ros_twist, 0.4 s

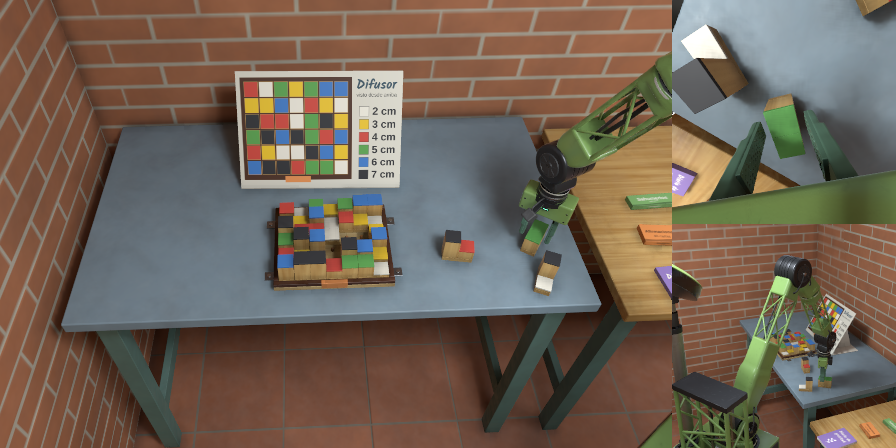R 628 -107 48, 0 0 -100, 94 34 -1, 50. Base. Camera 221 805 1074, 52 -41 -75, -61 -80 1

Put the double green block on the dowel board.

twist: {linear: {x: 0.000, y: 0.000, z: -0.040}, angular: {x: 0.00, y: 0.00, z: 0.00}}
gripper: {position: 0.050}
cmd_vel: {linear: {x: 0.000, y: 0.000}, angular: {z: 0.000}}
